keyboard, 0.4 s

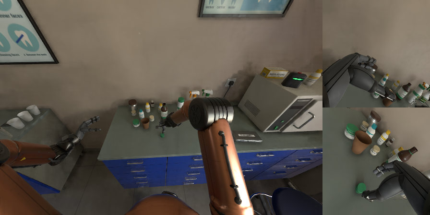R 7 629 504, -14 99 -9, -22 5 97, 51, tips 13 9 105, 20 71 105, 5 72 105, -8 34 55. L -362 466 414, 88 7 47, 47 7 -88, 81, tips 13 10 103, 18 -89 104, 3 -89 105, -11 -90 102. Camera 721, 0 64 77, 100 0 0

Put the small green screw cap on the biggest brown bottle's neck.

R> a4 f34 w1 i4 q4 l6 z4
